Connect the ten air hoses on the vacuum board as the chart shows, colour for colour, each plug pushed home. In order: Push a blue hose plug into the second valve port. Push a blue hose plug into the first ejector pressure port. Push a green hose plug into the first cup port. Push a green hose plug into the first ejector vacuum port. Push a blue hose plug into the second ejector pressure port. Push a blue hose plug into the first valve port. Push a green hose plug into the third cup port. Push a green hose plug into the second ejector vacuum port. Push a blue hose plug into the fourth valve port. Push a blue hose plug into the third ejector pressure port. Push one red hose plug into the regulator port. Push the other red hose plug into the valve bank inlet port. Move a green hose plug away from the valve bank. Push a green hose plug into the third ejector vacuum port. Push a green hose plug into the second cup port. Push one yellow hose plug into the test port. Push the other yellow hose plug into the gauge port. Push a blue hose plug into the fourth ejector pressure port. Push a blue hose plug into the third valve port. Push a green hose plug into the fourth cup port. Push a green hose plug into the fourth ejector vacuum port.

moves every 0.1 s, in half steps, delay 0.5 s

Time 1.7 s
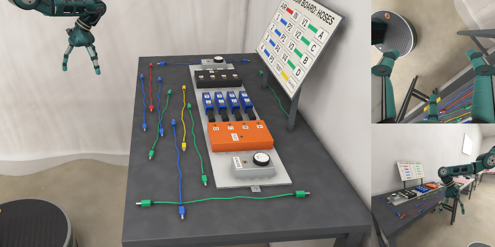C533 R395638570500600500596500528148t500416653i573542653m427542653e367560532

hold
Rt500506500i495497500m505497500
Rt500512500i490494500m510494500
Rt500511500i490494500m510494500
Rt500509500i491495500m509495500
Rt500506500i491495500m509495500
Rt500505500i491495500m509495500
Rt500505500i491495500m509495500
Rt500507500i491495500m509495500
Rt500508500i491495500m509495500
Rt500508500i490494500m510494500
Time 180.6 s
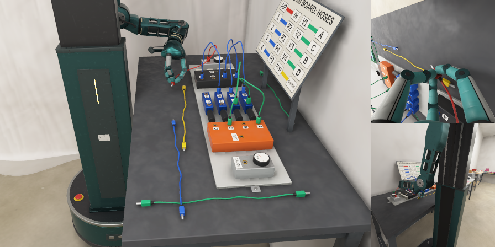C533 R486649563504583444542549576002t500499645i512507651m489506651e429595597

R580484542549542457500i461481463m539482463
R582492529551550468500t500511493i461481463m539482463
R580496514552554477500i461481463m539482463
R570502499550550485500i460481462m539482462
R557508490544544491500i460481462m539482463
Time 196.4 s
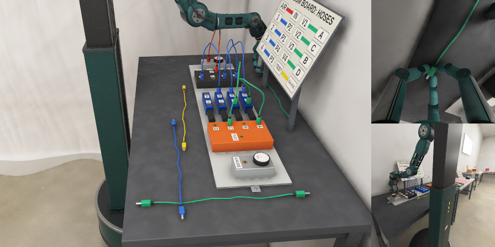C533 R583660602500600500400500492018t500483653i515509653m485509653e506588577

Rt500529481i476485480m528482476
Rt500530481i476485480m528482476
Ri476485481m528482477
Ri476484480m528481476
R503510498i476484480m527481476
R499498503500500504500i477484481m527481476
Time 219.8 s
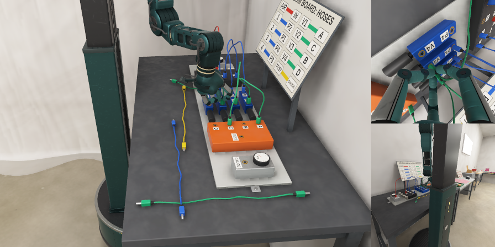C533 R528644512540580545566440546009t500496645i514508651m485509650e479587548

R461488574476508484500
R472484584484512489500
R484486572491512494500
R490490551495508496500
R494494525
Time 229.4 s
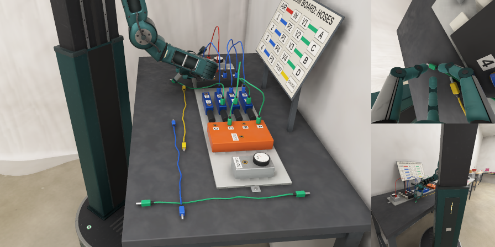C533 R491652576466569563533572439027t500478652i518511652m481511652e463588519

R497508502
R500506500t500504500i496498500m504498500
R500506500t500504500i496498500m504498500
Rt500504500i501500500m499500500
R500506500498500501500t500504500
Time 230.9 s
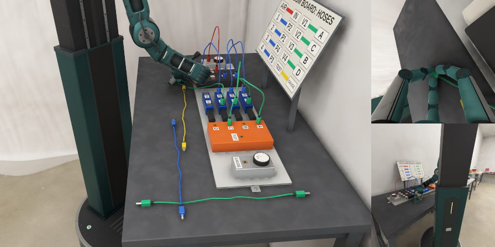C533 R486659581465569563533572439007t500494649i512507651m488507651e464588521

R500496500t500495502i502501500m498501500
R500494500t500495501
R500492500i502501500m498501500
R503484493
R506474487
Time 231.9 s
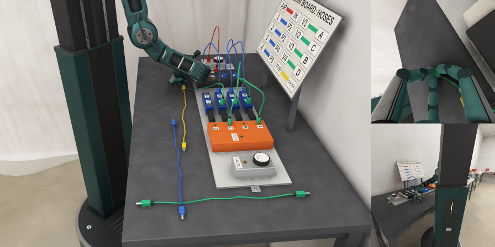C533 R486657581465570563533572439013t500492647i516509651m484509652e462588520

hold
R502500499
Rt500499500m499500500
hold
hold
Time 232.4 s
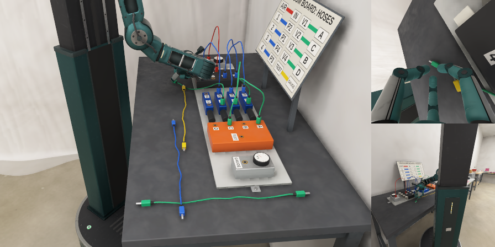C533 R489651574466569563533572439021t500482651i517510652m483510652e460588519

R493482500500504500500t500498500i502501500m498501500
R486462497500508500500
R483452487501516502500
R486448478502522503500
R518448479501512502500
R550454485502498499500
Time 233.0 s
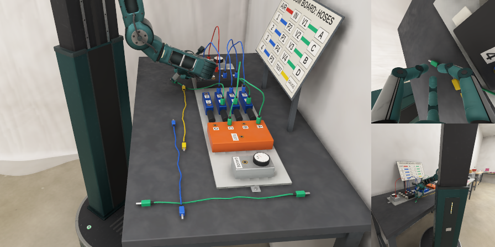C533 R490651574465570563533572439024t500480652i517510652m482510653e460588519

R552482496
R530512507500496500500
R508520509
R499512506499498498500
R496506500
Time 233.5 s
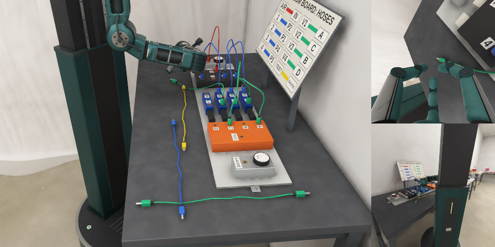C533 R488639570473569567525572436028t500478652i519511652m481511653e447589517

R498504501
hold
hold
hold
hold
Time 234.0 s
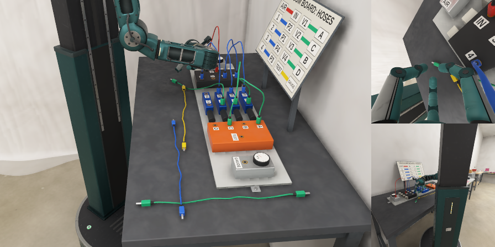C533 R495639571471569566527572437028t500478652i519511652m481511653e455589517

hold
hold
R485500514
R471500530
R461504539
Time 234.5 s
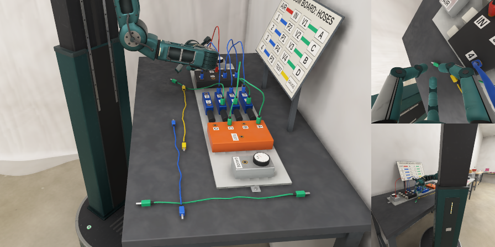C533 R495639571471569566528572436028t500478652i519511652m481511653e455589517

R457512541
R465530534
R478548521
R494560509
R501562502
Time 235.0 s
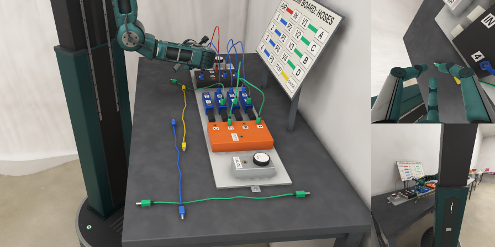C533 R492639574471569566528572436028t500478652i519511652m481511653e452589517

R502554499
R501542497t500502500i498499500m503499500
R501526497t500505500i496498500m504497500
R502512499
R500506500t500505500i496498500m505497500
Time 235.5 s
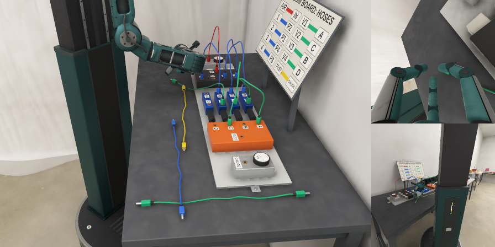C533 R485649581471569566528572436028t500478652i519511652m481511653e451589517

R500506500t500505500i496498500m505497500
R500506500i499499500m502499500
Rt500505500i501501500m499500500
Rt500502498i496498498m505497497
R500506500t500512493i483490490m518489489
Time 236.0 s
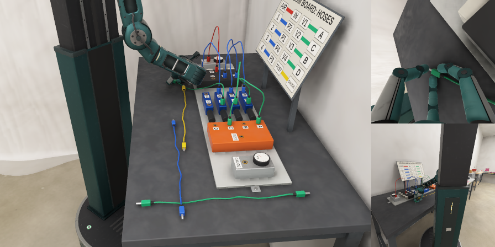C533 R485658581471569566528572437021t500482652i516509652m484509653e458589519

Rt500521485i470483478m531482476
Rt500527481i463478467m538478465
Rt500518486i463479466m538478464
Rt500516489
hold
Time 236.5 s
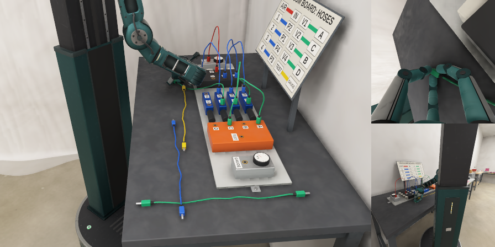C533 R485659581471569566528572437013t500488652i515508652m487508652e459589519

Rt500514491i463479466
R500502500499500498500i463479466m538479463
R501490497499498494500
R504476495500494486500
R503470489499488472500t500512492i462480466m539479463
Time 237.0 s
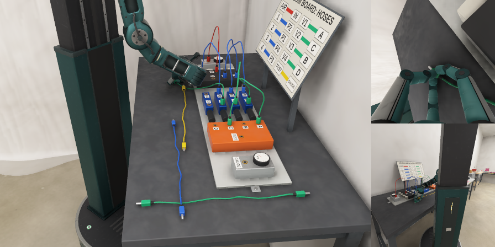C533 R485659581471569566528572437002t500500644i512507651m489506651e459589519

R498472482498480459500i462480465m539479462
R494478475498472447500i462480465m539479462
R495484470497466438500i462480465m539480462
R499488465496464434500i462481465m539480462
R506488461496464434500t500511492i462481465m539480461
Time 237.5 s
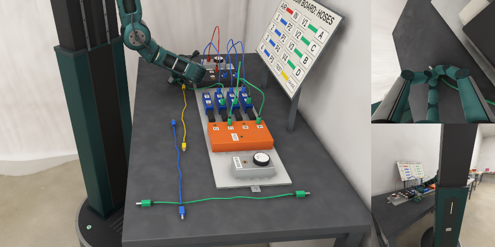C533 R486657581473570566532571437002t500501645i512507650m489506651e456589519

R515488455495462432500i462481465m540480461
R521486451495460432500i461481465m540480461
R529488441495458435500t500511493i461481465m540480461
R537490432493458436500i461481465m540480461
R546492415491460437500i461482465m540481461
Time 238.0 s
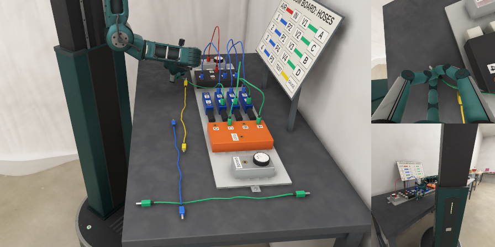C533 R486652574495580560576542450002t500500645i512507650m489506652e442589515

R549494398489460441500t500510493i461482465m540481461
R545498387485462450500i461482465m540481461
R537500378483468458500t500509494i461482465m540481461
R526500375483474468500i461482464m540481460
R520498374481478474500i461482464m540481460
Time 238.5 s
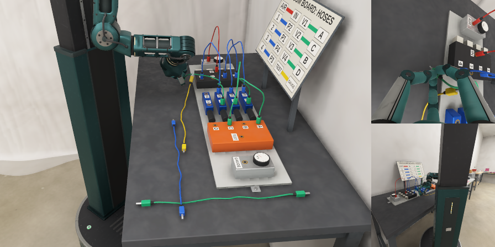C533 R493648559522577560597485483001t500500645i512507650m489506652e433588515

R515494373480484479500t500509495i461482464m541481460
R512490372479488482500t500508495i460482464m541481460
R510484373479490485500i460482463m541481459
R510480373477494486500i460482464m541481460
R511476375475496487500t500507496i460483464m541482460
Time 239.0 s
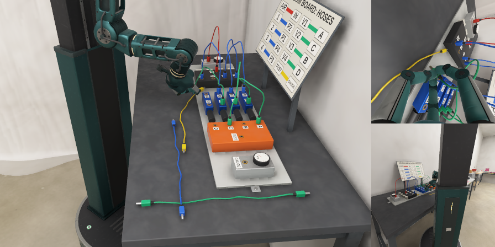C533 R503647529534571562582445517001t500500645i512507650m489506652e438588522

R513474378475496490500i460483464m541482460
R524468381476494492500t500506496i460483464m541482460
R541464389478494491500t500506497i461483464m541482460
R573468421484490493500i461483465m540482461
R600476461493486497500i460483463m541482459
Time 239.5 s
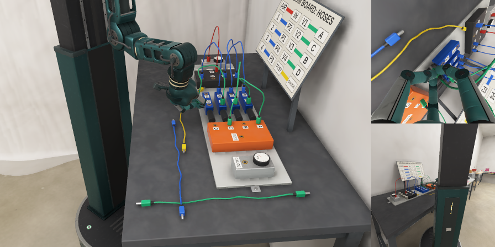C533 R506644496539575553569437537001t500500645i512507650m489506652e449589517

R614488509500482500500t500506497i460483464m541482460
R610500544504482502500t500505498i462484467m540483462
R592514560506484506500t500504498i462485467m540483463
R571524560504486507500i462485467m540483462
R543530542503490505500t500503499i462485468m539484464
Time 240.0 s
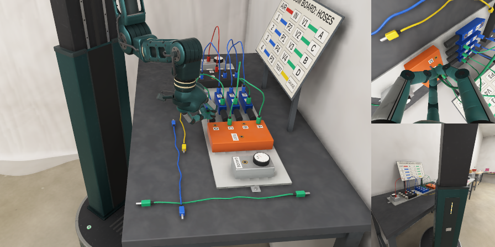C533 R516636467543580541561440553001t500500645i512507650m489506652e460587503

R521528522501494502500t500515489i466480472m535480469
R505520508500496500500
R499514503t500514489
R499508498t500513490m535480470
R499504498t500512491i467481473
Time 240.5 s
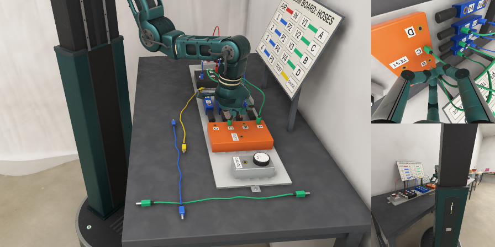C533 R541637476533580550554441560001t500500646i512507650m489506652e478582496

hold
hold
Rm534481471
hold
Rt500512492i468481474
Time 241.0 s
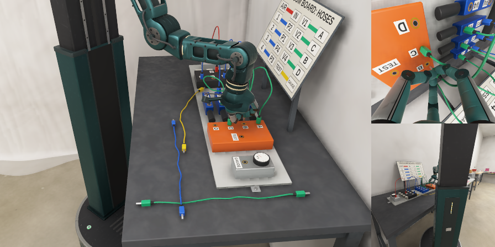C533 R544642479530580551552441562002t500501645i512507651m489506652e480581497

hold
hold
hold
Rt500511492i468482475m533481473
Rm532481473
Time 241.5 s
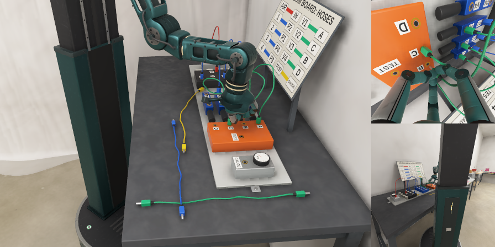C533 R544642479530580551552441562002t500501645i512507651m489506652e480581497

R502504499501498502500t500510493i469482476m532482474
R503510498506496501500i470483477
R505514497507496500500
R502516496m531482475
R499516498
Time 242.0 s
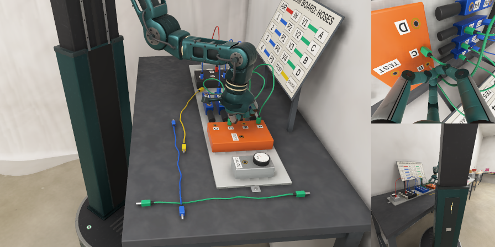C533 R544642479530580551552441562002t500501645i512507651m489506652e480581497

R500516500
R501516502t500509494i471483478
R502520503
R503522505
R503524505
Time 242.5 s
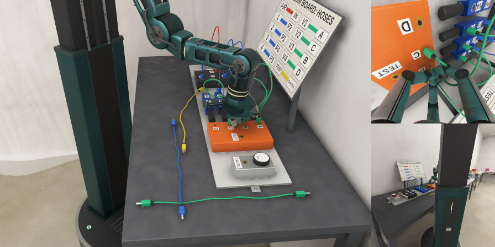C533 R544646479528579555551439561002t500501645i512507651m489506652e483579494

R503526505
R503526508t500509494i470483477m532482474
R503526508
Ri469482476
R504518507499500503500
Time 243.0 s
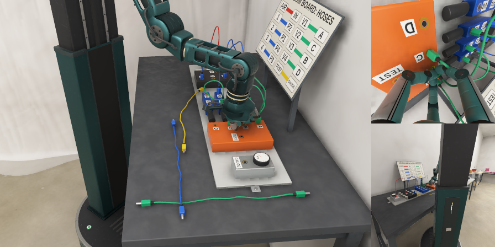C533 R544648479529579555551439561002t500501644i512507651m489506652e483578494

Rt500509494i468482475m533481473
hold
R503514505t500507495i470483477m531482475
R501504502t500498501i481489488m519489487
R500498500500500500500t500485507i497498498m502499497
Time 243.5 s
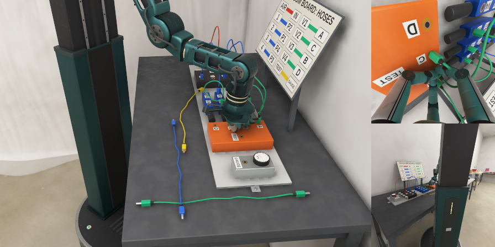C533 R544649479529578555551439561003t500502644i512507651m489506652e484578493

R500496500t500479508i505503501m495503500
R500494500t500479508m495503500
R499492498t500485505i506503501m494504501
R496490498t500486505m496502501
R494484494t500487504i503502501
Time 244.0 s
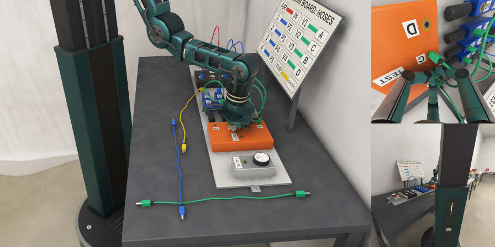C533 R544649479528579555551439561002t500501644i512507651m489507652e484578494

R490474488t500489503
R485464476498500501500i500500501
R470462464487496506500t500502500i499499500
R450474451468490513500t500506499
R434492452450486518500
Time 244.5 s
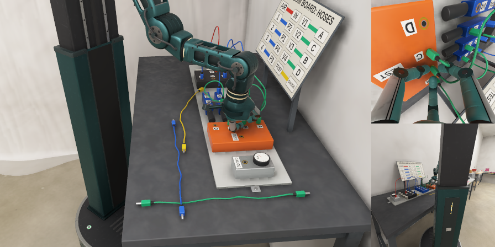C533 R544646478529579555550439561024t500481652i518511652m482510653e483579494

R425508464437484521500
R417514484431482522500
R408514501429482526500
R410514514429480526500
R419516522429474523500
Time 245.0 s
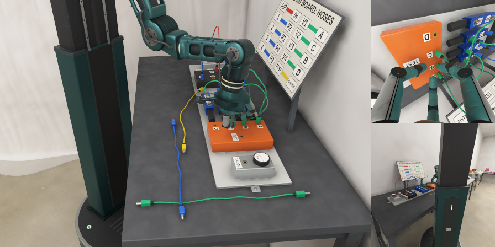C533 R535639469522588542551453572027t500477653i518511653m482510653e479581495

R432516531434468523500
R442516539437464523500
R451518538441464523500
R459520528448468519500
R471524514461476513500
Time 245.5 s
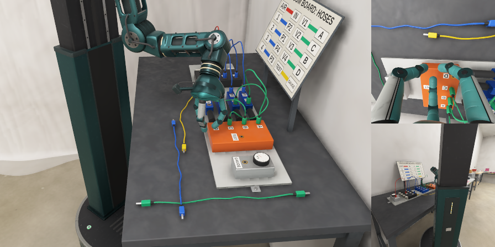C533 R512643465499599484540515590026t500479653i518511653m482510653e461588512

R484528501475484506500
R491526494489490502500
R496520493
R498510497
R499506498500500500500
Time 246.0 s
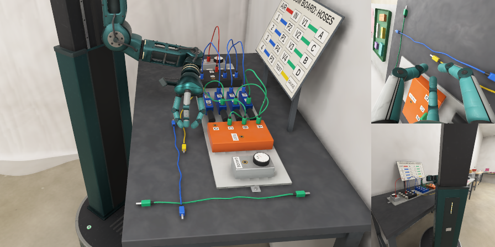C533 R498646472495575434507566575026t500479653i518511653m482510653e442589516

hold
hold
hold
R501508490
R499518479500498500500
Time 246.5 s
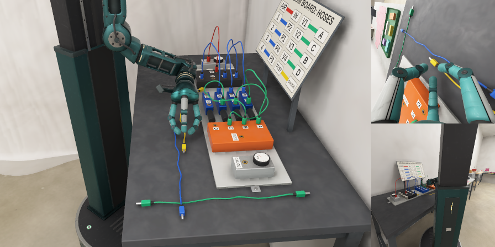C533 R497651471498570428501572570026t500479653i518511653m482510653e442589516

R498524471500496500500
R497524469500496500500
R497520473
R498516482500498500500t500504500i497498500m503498500
R499510491t500506500i495497500m505497500
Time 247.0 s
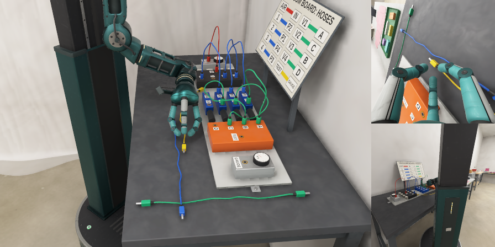C533 R497652469498569428501572569026t500479653i518511653m482510653e443589516

R501506497t500506500i495497500
R500506500t500506499i495497499m505497499
R500506500t500506499i495497499m505497499
R500504500t500504498i495497497m505497497
R500504500t500511494i484491490m516491490
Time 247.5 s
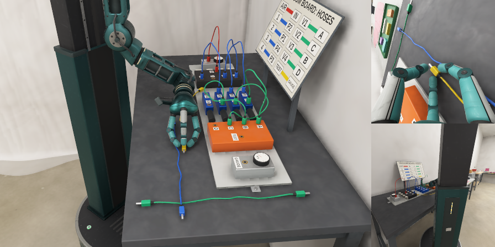C533 R496658463500570428499572570023t500481653i517510653m483510653e444589517

Rt500519488i473484480m527485480
R500504500t500521486i468481474m532482475
Rt500518487i466480470m534480471
R500504500t500517488i466480471
Rt500516489
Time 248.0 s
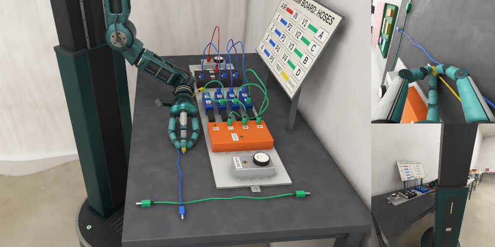C533 R496659463500569428499572569010t500490651i513507653m487507652e445589517

hold
R500502500
R500486496503502501500
R496468490503506501500
R486450478504512500500t500513490m533481472
R473436460507516500500t500513491i467481472m532481473
R459424443507520500500
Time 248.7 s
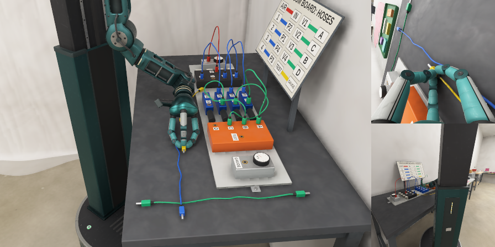C533 R496659463500569428499572569002t500499646i511507652m489507651e446589517

R449416433503524501500t500512491i468481473m532482474
R441412428500528500500
R439410430500530500500
R442406430501530502500t500511492i468482474m531482475
R449402430503530501500
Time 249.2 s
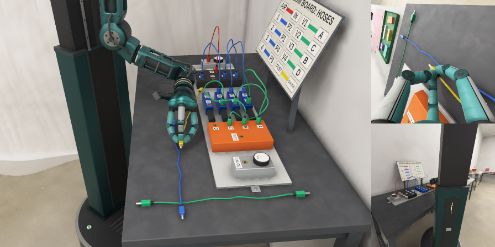C533 R493649458495572431505569572001t500500645i511507652m488507651e439589518

R465400432512534497500
R487408437524534490500
R537452465541526479500
R583502497554514469500
R606534526556504469500
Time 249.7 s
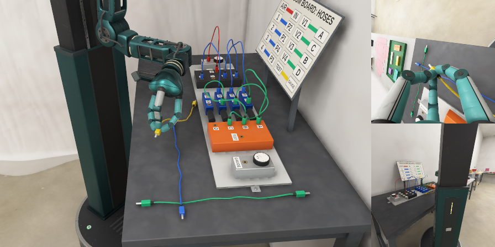C533 R478626440479575437522567571001t500500645i511507652m488507651e439588523

R607544542553498471500
R606548552550496474500
R603548555548494475500i469482475
R603548555547492477500
R605548554544492477500
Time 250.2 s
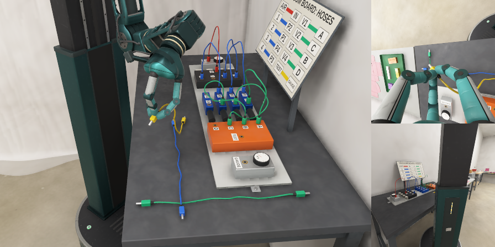C533 R481611430478592467548539579002t500500645i511507652m488507652e459588507

R607546553543494475500
R604546553545494474500
R594548547541498474500
R578548538534502476500
R554542525523502481500
